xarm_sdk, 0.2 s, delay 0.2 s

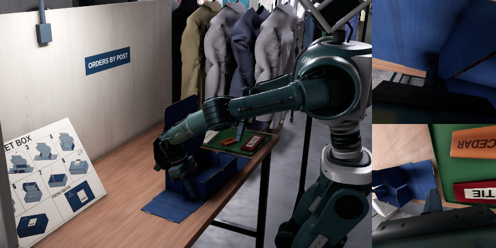R 374 -227 68, 13 47 -87, -20 -85 -49, 0. L 439 209 22, -45 6 -89, -15 -99 1, 3. Base. Camera 69 1440 738, 29 -90 -34, -95 -31 1
right.set_servo_cartesian([374.4, -227.4, 68.0, -150.7, -1.1, -13.9])
right.set_gripper_position(0)
left.set_servo_cartesian([439.0, 209.5, 21.8, 179.4, 26.7, -8.7])
left.set_gripper_position(22)
base.move(0.0, 0.0, 0.0)

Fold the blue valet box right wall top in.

right.set_servo_cartesian([377.1, -228.9, 38.2, -150.8, -0.8, -13.9])
right.set_gripper_position(2)
left.set_servo_cartesian([437.0, 211.9, 17.6, 174.9, 28.1, -10.9])
left.set_gripper_position(0)
base.move(0.1, 0.0, 0.0)
